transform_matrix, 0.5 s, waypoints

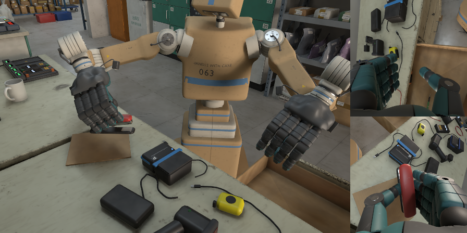R 607 -375 281, 37 47 -80, 93 -12 35, 22, tips 0 -27 180, 43 21 183, 14 21 183, -14 21 183, -43 21 183. L 698 145 254, 25 -51 -82, -75 42 -50, 58, tips 0 44 180, 43 -40 183, 14 -40 183, -14 -40 183, -43 -40 183. Camera 1321 -104 723, -86 -7 -51, -8 100 0
right matrix: -0.066 0.927 0.369 0.607 0.875 -0.124 0.468 -0.375 0.480 0.353 -0.803 0.281; gripper: 0.022; thumb: 0.000 -0.027 0.180; index: 0.043 0.021 0.183; middle: 0.014 0.021 0.183; ring: -0.014 0.021 0.183; little: -0.043 0.021 0.183
left matrix: -0.605 -0.755 0.254 0.698 -0.745 0.423 -0.515 0.145 0.281 -0.501 -0.819 0.254; gripper: 0.058; thumb: 0.000 0.044 0.180; index: 0.043 -0.040 0.183; middle: 0.014 -0.040 0.183; ring: -0.014 -0.040 0.183; little: -0.043 -0.040 0.183

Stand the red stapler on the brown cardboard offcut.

right matrix: -0.130 0.935 0.331 0.569 0.874 -0.050 0.483 -0.431 0.468 0.352 -0.811 0.206; gripper: 0.007; thumb: 0.000 -0.005 0.171; index: 0.043 0.011 0.180; middle: 0.014 0.011 0.180; ring: -0.014 0.012 0.180; little: -0.043 0.011 0.180
left matrix: -0.604 -0.755 0.254 0.698 -0.746 0.423 -0.514 0.145 0.281 -0.500 -0.819 0.253; thumb: 0.000 0.043 0.180; middle: 0.014 -0.041 0.183
